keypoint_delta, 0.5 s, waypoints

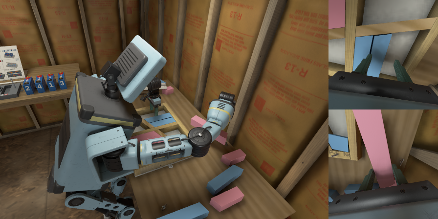R 334 704 778, 0 100 0, 71 0 70, 49. L -41 743 987, 0 100 0, -46 0 89, 63. Base. Camera 843, 2 59 81, 100 -4 0

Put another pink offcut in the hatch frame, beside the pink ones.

R379500465531499486469499513 L397500661466500470531500531 B500500500
